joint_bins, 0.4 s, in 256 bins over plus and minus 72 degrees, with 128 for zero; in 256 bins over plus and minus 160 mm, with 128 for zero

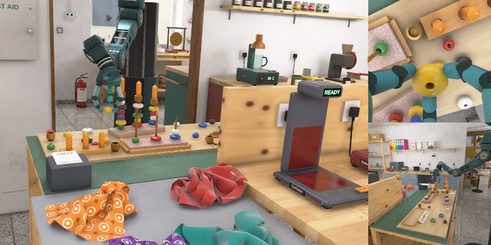R joints 2 52 62 37 -96 120, 651 48 172, 1 0 -100, -37 -93 0, 38, tips 0 -27 152, 23 13 152, -24 14 152. Torso joints 735. Base. Camera 2102 446 525, -96 -7 -26, -9 99 6

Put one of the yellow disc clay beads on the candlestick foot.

119 137 120 134 117 116 40 128 128 128 128 128 128 128 128 128 128 128 128 128
